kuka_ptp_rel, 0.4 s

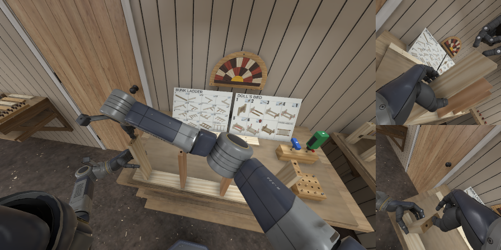R joints -35 82 -60 53 36 -83 50, 441 303 1169, -1 1 -100, 87 50 0, 7, tips 15 31 124, 15 64 125, 6 44 74, -9 40 65, -21 39 59. L joints 85 26 -57 58 113 -92 -17, 420 300 1012, -2 -100 0, -100 2 -3, 57, tips 16 -12 125, 22 -84 125, 4 -84 125, -12 -84 122, -27 -79 109. Torso joints 711. Base. Head 10 44. Camera 111 15 1577, 71 13 -69, 18 -98 0

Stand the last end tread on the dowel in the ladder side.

R: PTP_REL {A1 0.15, A2 -0.26, A3 -1.69, A4 -0.60, A5 0.85, A6 1.46, A7 0.64}
R: GRIP(8.6)
L: PTP_REL {A1 -1.11, A2 0.49, A3 0.30, A4 -1.76, A5 0.45, A6 0.04, A7 -1.09}
L: GRIP(42.3)
L: SET_middle({middle_x 1.1, middle_y 0.9, middle_z -0.8})
SET_torso({t1 -1.4})
